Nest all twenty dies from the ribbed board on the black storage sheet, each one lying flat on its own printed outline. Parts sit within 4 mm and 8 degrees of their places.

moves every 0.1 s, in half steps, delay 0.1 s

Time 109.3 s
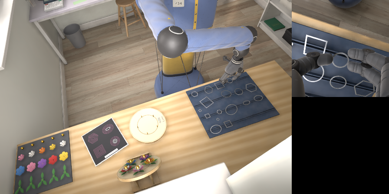C558 R596756429501600501586499551028t500474658i515524659m485526660e502630393

R401490452e391480489
R399492451500498500500e388486492
R400494454e388490496
R401498452e388492501
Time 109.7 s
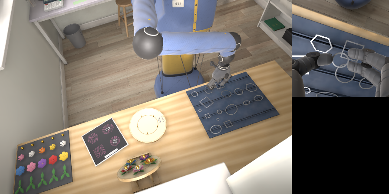C558 R575755419502600500586498551028t500474658i515524659m485526660e479625391

R401498452e390494506
R399496451e390492511
R398496453e392490516
R399496451
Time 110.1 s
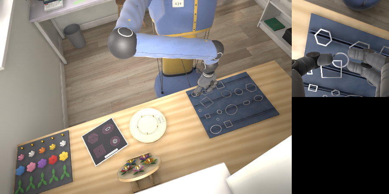C558 R555755410501600500586499551028t500474658i515524659m485526660e461624393

R399496451
R401496452
R403496453e406492531
R401496452
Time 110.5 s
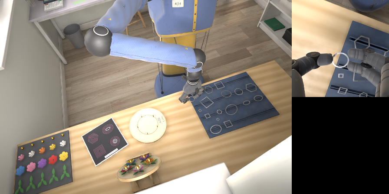C558 R531755398501600501586498551028t500474658i515524659m485526660e432622400

R399494451
R399496451
R402496450499500502500e419496541
R401496452e425496541
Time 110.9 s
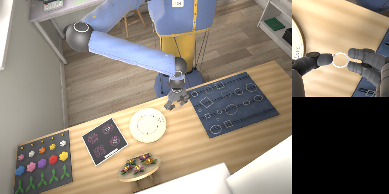C558 R512754389501600501586498551028t500474658i515524659m485526660e417622407

R401494452e429496543
R399496451e430500544
R399496451e435500543
R399496451
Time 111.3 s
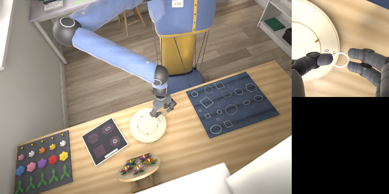C558 R487754377501600500586499552028t500474658i515524659m485526660e398621419

R401498452
R401498452e454506534
R399496451499498502500e459504532
R403496453e462504531
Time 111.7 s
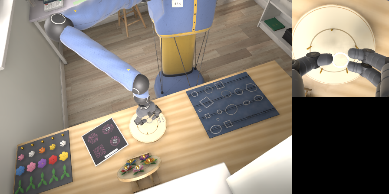C558 R468754367501600501586499552028t500474658i515524659m485526660e390621425

R403498453e468506528
R401496452e472506525
R399498451e479506519
R402502450e478524516
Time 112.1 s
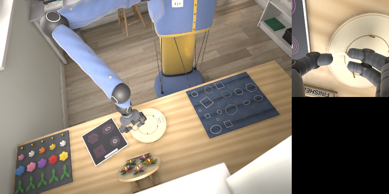C558 R443754355501600501585499552028t500474658i515524659m485526660e381622433

R404506451e476538516
R407516457
R417522461499500502500
R438528468
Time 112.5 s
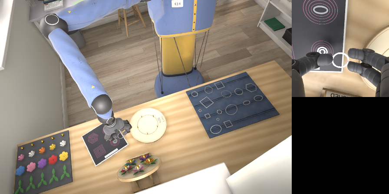C558 R423757346501600501585498552028t500474658i515524659m485526660e378628435

R455528478
R476526490
R494522499
R502510501
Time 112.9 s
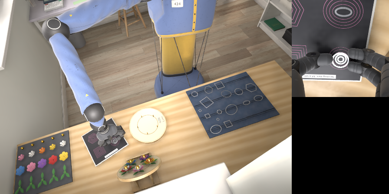C558 R416764342501600501585499552028t500474658i515524659m485526660e378631434

hold
hold
R503498503
hold
hold
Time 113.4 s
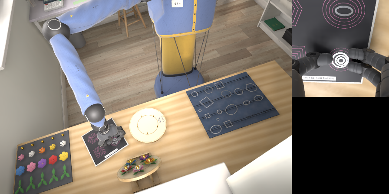C558 R417764342500600501585499552029t500473658i515524659m485525660e378632434

hold
R505496504
hold
hold
hold
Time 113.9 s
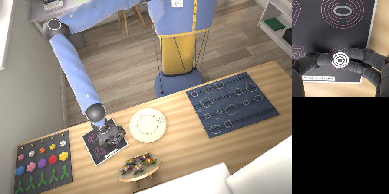C558 R417764343500600501585499552029t500473658i515524659m485525660e378632434

hold
hold
R502496501
hold
R504494502t500501500m500498499
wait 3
R501498503m500499500
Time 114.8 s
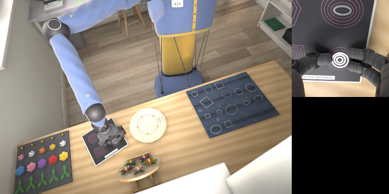C558 R417764343500600501585499552029t500473659i515524659m485525660e378632434

Rt500499500i500501500m500501500
Rt500498500i500503500m500503500
Rt500496500i500504500m500504500
Rm500503500
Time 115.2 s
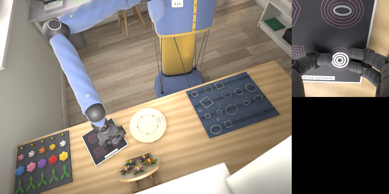C558 R417764343500600501585499552030t500473659i515524659m485526660e378632434

Rm500501500
Ri500501500
Ri500501500
hold
R502494501
R502488501
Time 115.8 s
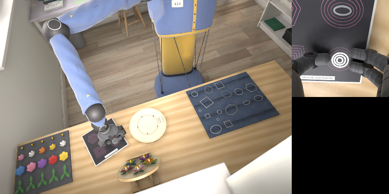C558 R417764343500600501585499552037t500469658i515528660m485529660e378632434

R502484501
R501486503
hold
Ri500501500
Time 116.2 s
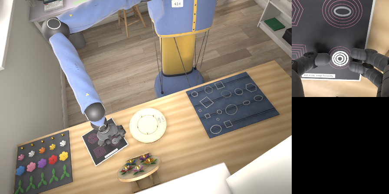C558 R417762343500600501585499552037t500469658i515529660m485529660e378631434

hold
R504494502t500499500i500502500m500502500
R511486505
R523474508
R548466515t500499500e510484493
R574466520e517482486
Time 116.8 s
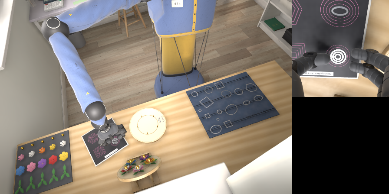C558 R420759343500600500585499552039t500468658i515530660m485530660e378629434

R594470524500498500500e521486481
R602474527e526492476
R607484530e530500472
R607494530e537502466
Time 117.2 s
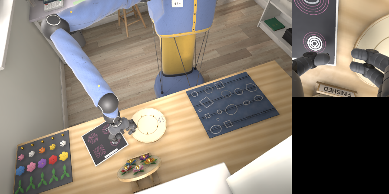C558 R440753348500600500585500553040t500468658i515530660m485531660e383625430

R610498529501498498500e540504463
R608496528e542500464
R611496531500498500500
R611496531500496500500
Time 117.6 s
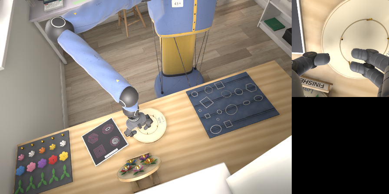C558 R460754353500600500584500554040t500468658i515530660m485531660e389625424

R609496531
R605498529e557504460
R610498529e562500459
R610496529501498498500e566504459
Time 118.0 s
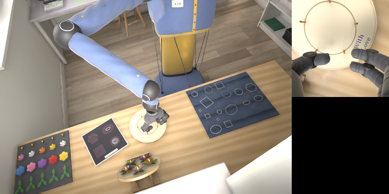C558 R486754360500600500583500555040t500468658i515530660m485531660e404625413

R611498531e568508460
R607498530500498500500
R607500530500498500500
R608498528
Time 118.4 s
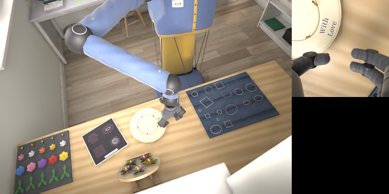C558 R509754366500600500583500556040t500468658i515530660m485531660e420626404

R608498528500498500500e581506466
R609500531e584504467
R609500531500498500500e583508471
R610500529501498498500e588512473
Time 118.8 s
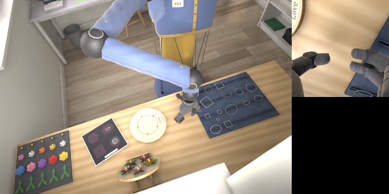C558 R532754371500600500582500557040t500468658i515530660m485531660e439626397

R606500527
R607498530498498499500
R609498531
R612498530500498500500e598508486
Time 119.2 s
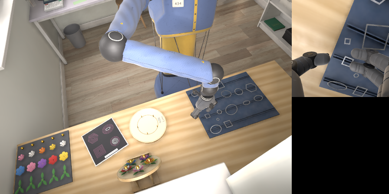C558 R552754376500600501582500558040t500468658i515530660m485531660e454628393

R612500530e601510490
R607500530498498499500e595512494
R607500530e593512497
R607500530498498499500e596516501
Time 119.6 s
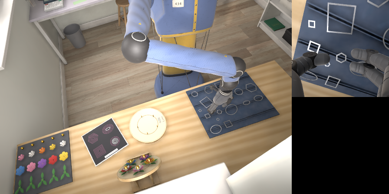C558 R576755382500600501581500559040t500468658i515530660m485531660e475630391

R611500531e602508506
R607500530500498500500e607478515
R602502527e607480519
R592504525498498499500e589500517
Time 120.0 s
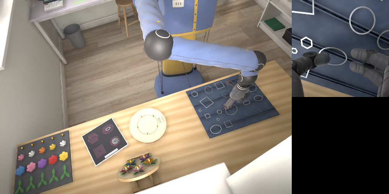C558 R601755388500600501580500560040t500468658i515530660m485531660e504628393

R574510522499498497500e564516513
R557510514
R535512509
R518514508
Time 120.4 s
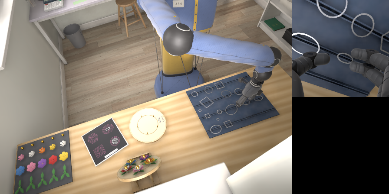C558 R616758392500600501579500561040t500468658i515530660m485531660e516631396

R507508503
hold
R499498502
hold
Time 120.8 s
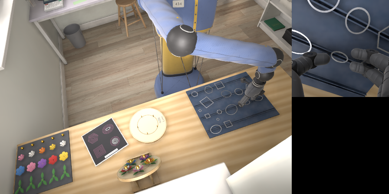C558 R618760392500600500579499561040t500468658i515530660m485531660e517632396

hold
hold
R499498502
hold
hold
R499498502
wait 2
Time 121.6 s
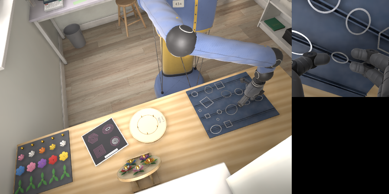C558 R617760392501600500579499561040t500468658i515530660m485531660e517632396

R501506503
R501514503
R500514504
R499510502
R499504502
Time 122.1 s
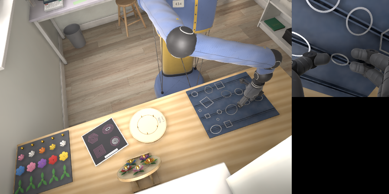C558 R617762393501600500579499561040t500468658i515530660m485531660e517634396

hold
Rm500500501
hold
Rt500505501i500496501m500497501
Rm500496501
Rt500505500i500495500m500495500
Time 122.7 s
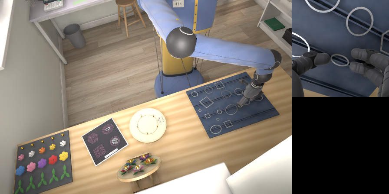C558 R617763392501600500579499561039t500469658i515530660m485530660e517634395

Rt500499500i500499500m500499500
Rt500500499i500499499m500499500
hold
Ri500499499
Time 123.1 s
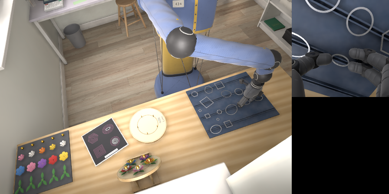C558 R617763392501600500579499561032t500472658i515526660m485527659e517634395

Rt500501500i500499500m500499500
hold
R501490503i500499500
R501484503
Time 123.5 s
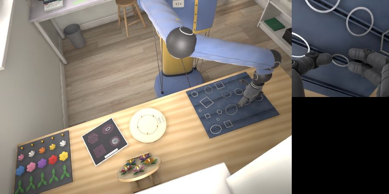C558 R617763393501600500579499561031t500472658i515525660m485527660e517634395

R499486502t500501500i500499500m500498500
R499492502
hold
Rt500502499i500499500
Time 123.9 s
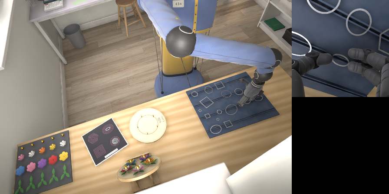C558 R617761393501600500579499561030t500472658i515524659m485527660e516633395

R499496502
R493488501
R481478498t500502500
R452476494m500497499e457480490
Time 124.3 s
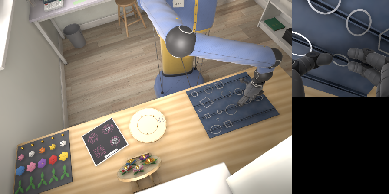C558 R616759392501600500579499561030t500473658i515523659m485527660e514631395

R423478490500498500500e430476485
R404484486502496501500e411480483
R395492486502496501500e402488485
R391494485500496500500e400492489
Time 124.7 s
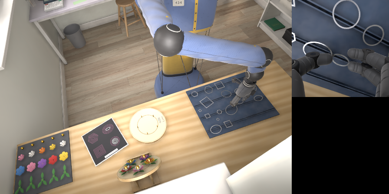C558 R599756390501600500578499562030t500473659i515523659m485527660e496626392

R391496485500494500500e400488493
R393496485502494501500
R393494485502494501500
R390496487501496503500
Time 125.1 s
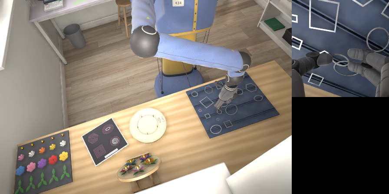C558 R579755387501600500576499565030t500473659i515523659m485527660e480624391

R393496485501496503500e405490508
R395496486501494503500e403490512
R393496485e403486516
R391496485500496500500e403492521
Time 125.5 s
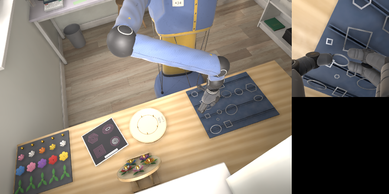C558 R555755384501600500574499568030t500473659i515523659m485527660e458621393

R393496485500494500500e402492524
R393496485e405492528
R393496485501496503500
R393494485501494503500
